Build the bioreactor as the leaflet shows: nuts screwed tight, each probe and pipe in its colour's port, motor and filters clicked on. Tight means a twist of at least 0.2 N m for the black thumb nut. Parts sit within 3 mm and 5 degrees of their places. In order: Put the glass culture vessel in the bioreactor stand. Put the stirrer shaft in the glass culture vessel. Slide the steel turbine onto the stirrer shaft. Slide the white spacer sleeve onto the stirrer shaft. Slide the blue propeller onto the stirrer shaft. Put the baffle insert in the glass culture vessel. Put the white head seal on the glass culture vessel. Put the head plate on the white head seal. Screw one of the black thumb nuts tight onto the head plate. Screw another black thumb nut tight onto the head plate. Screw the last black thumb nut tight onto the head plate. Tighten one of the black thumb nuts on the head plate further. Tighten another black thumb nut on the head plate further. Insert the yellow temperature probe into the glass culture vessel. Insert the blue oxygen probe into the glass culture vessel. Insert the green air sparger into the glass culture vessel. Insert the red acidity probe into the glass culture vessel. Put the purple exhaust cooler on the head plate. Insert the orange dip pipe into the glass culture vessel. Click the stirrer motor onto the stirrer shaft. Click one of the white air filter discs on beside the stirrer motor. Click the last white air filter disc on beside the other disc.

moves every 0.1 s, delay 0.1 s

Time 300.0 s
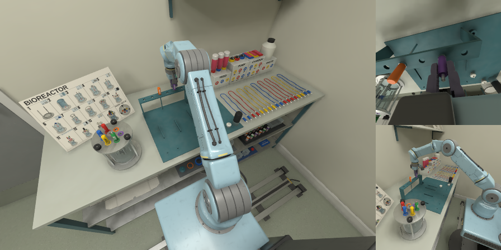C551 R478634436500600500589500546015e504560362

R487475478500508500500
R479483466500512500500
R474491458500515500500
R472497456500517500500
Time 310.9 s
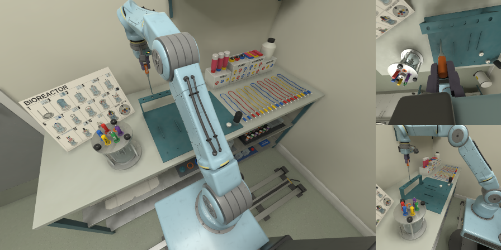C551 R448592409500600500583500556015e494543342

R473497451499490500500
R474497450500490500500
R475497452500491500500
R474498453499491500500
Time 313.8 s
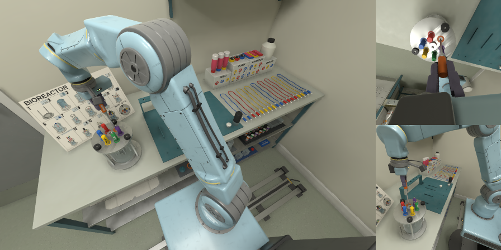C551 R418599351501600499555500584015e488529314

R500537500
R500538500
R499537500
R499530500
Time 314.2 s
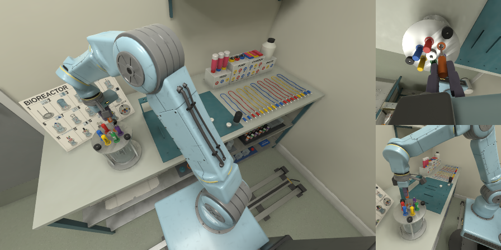C551 R418614351501600499555500584015e484531316

R500520500
R501514499
R500510499
R500505499
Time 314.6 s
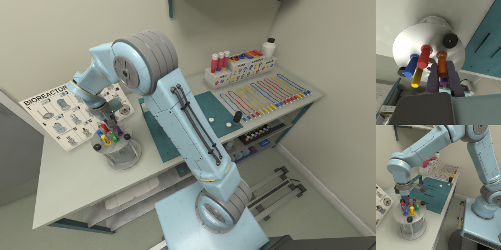C551 R418625351501600500555500584015e481534319

hold
hold
R499500499500500500510
R499500499500500501507e502500504
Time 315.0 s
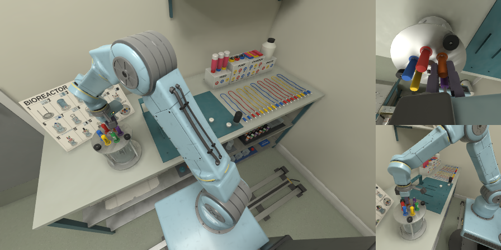C551 R418626351501600500555500584015e481534319

hold
hold
hold
hold
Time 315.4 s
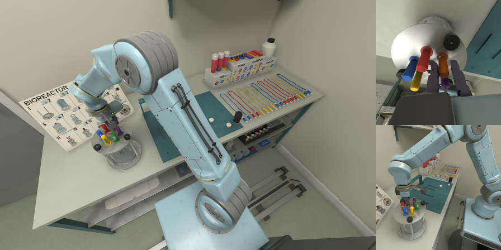C551 R418626351500600500555500584022e482534320

R500500499
hold
R499499499
hold
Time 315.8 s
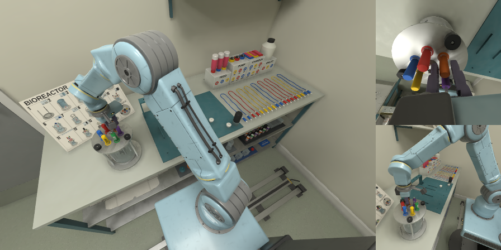C551 R418626351500600499555500584022e482534320

R500500500
R500498500
R500487500
R503474501500500500532
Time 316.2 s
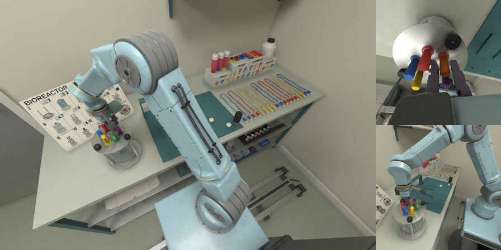C551 R418625350501600499555500584022e482534320

R515468503
R527470507
R540485510
R547502511
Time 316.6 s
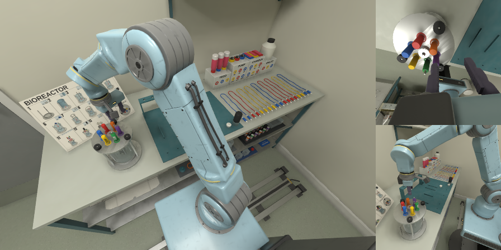C551 R426613353500600500555500584053e489529316

R550511512
R550512513
R551512513
R551511513
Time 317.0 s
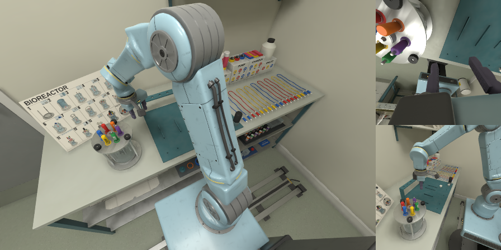C551 R448617358500600499555501584054e501524315

R550511512
R551512513
R550512513
R550511512
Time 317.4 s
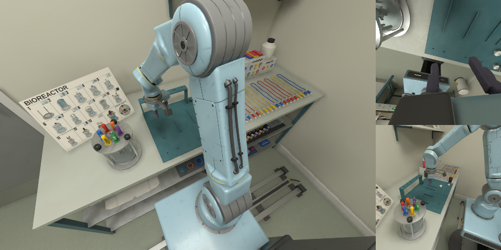C551 R470622364500600499555501584054e510521314

R551511512
R550511513
R551512513
R551512512501499499500
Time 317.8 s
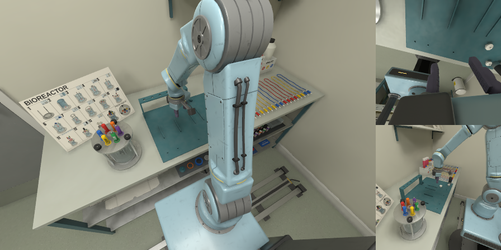C551 R492627370500600499555501584054e517520316

R549511512
R549511512500500500500
R551512513
R552512513
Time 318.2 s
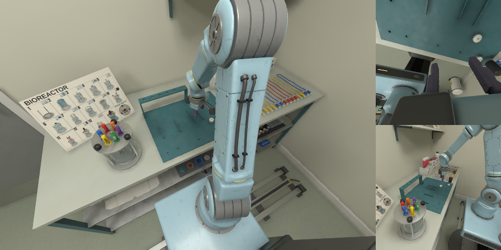C551 R514632375500600500554500584054e524521320

R551511513
R550511512
R550512512
R550512513
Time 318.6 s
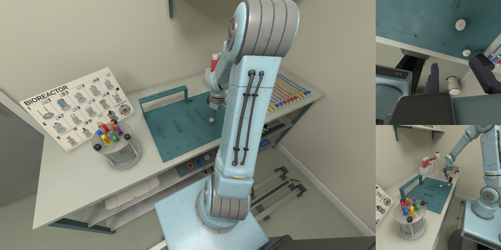C551 R536637381500600499554501584054e533524326

R550511513
R550511512
R549511512
R548511512
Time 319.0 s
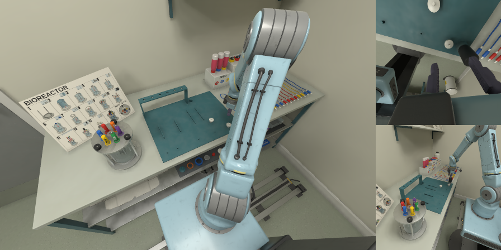C551 R558642387500600500554501584054e544529333

R538508509
R526505506
R513503503
hold
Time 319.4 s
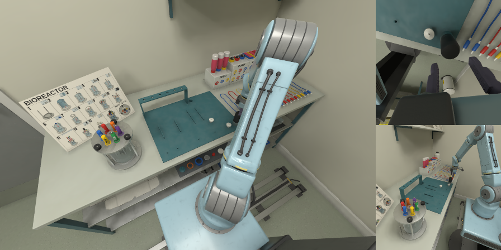C551 R572646391499600500554501584054e554534338

hold
hold
hold
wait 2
R495506504
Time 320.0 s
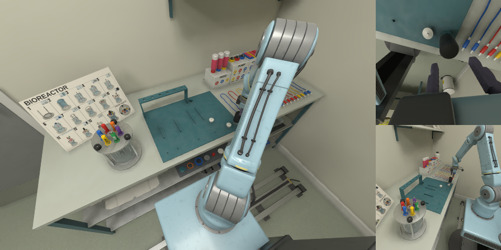C551 R573646391500600500554500584054e554535338

R491513506501499500500
R492518505
R497519501500500500500
R499518501
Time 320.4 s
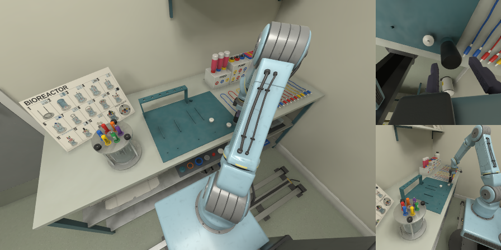C551 R570651392500600500553500585054e554537341

R500516501
R502511502
R503506504
hold
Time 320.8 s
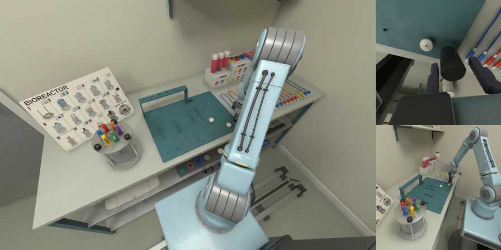C551 R570658393500600500554500584054e555541345

R501500501
hold
R500500500500500500460
R500500500500500500460
R500500500500500500460
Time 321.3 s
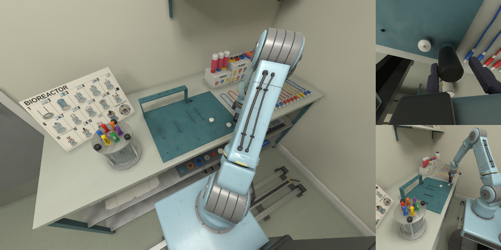C551 R571658394500600500554500584054e556541346

R500500500500500500460
R500500500500500500490
R500500500500500500490
R500500500500500500490
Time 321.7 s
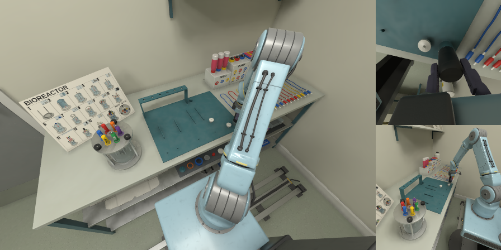C551 R571658394500600500554500584039e556541346

hold
hold
hold
R498486499
R493473498
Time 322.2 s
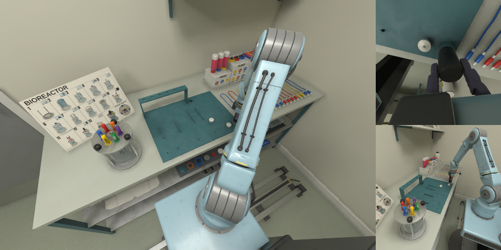C551 R570657393500600500554500584039e556541346

R478466493
R463468488
R454472485
R453478484500499500500
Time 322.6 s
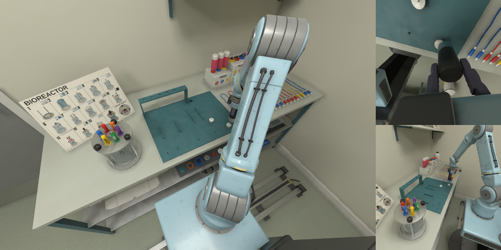C551 R559644390500600500554500584039e549533338

R451480483
R451480483
R451479483
R450480484500499500500
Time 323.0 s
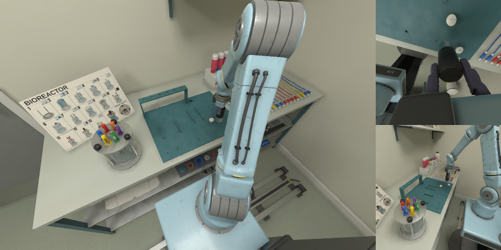C551 R538635382500600500553500585039e537525328

R450480484
R450480483
R452479484
R452480484
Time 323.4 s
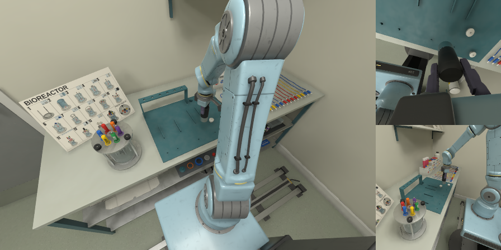C551 R516626375500600500552500585039e528520317

R451480484500499500500
R451480483
R450479483
R451480484
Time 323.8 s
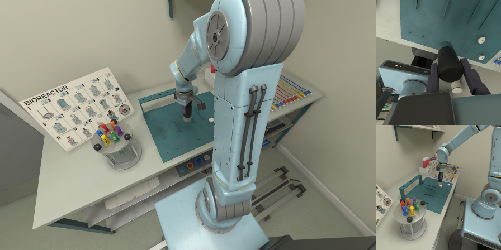C551 R495618367500600500552500586039e523517308

R451479484
R451480484500499500500
R451480483
R452480484
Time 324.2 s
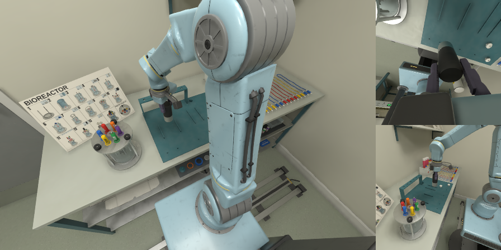C551 R474609360501600500551499586039e518517304

R451479484
R451481484500499500500
R450482483
R450484483
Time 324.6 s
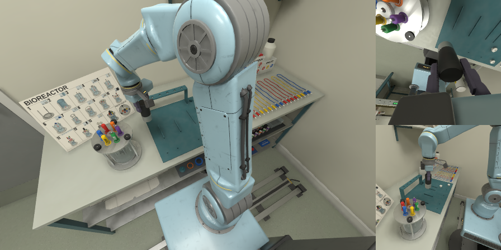C551 R452601352501600500550499587039e512518305

R450488483
R449492483
R449496483500499500500
R451499483
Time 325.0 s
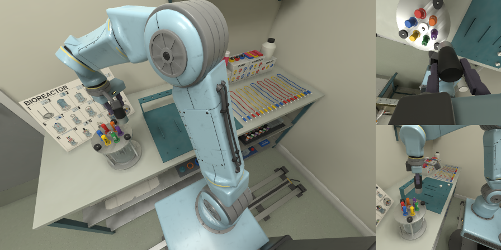C551 R430596344501600500550499587039e501521309

R463505487
R478508493
R491505497
hold
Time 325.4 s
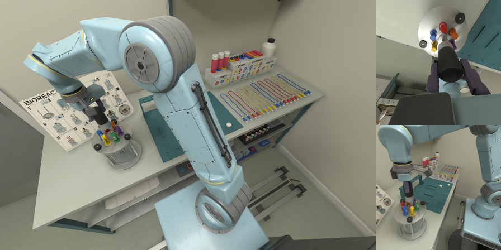C551 R416599339501600500549499587039e490527312

R500499500
hold
hold
hold
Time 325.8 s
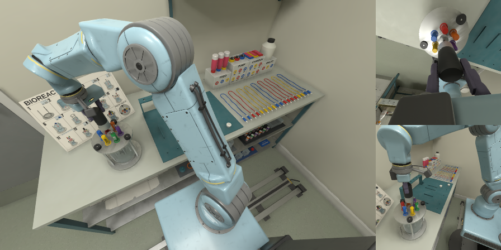C551 R416599339501600500549499587039e490527312

hold
R500508501
R500518501501500501500
R500523501
R501523501
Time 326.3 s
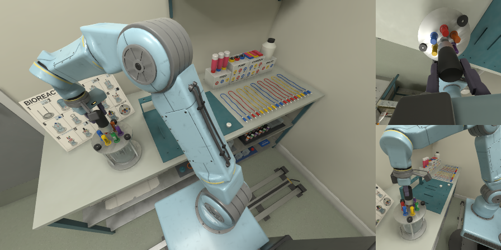C551 R416604340500600501549499587039e489527312

R500518501
R500512501
R500508500
R500507500
